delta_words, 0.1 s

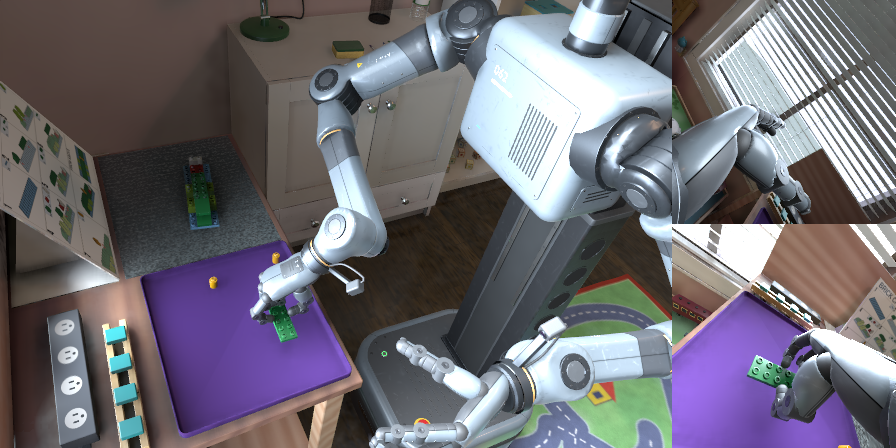R -22 801 566, -5 100 -2, -97 -5 -25, 14, tips 17 24 108, 26 66 109, 6 44 66, -13 42 58. L 130 553 295, -96 -3 27, 27 -8 96, 96, tips 17 13 122, 29 -106 123, 6 -107 125, -18 -107 121. Base. Camera 849, 7 70 71, 99 -10 0

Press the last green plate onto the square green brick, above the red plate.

R left 23 up 10 away 46 cw 1 close 4t500502499i500496499m500500500r500499501 L right 0 B500500500
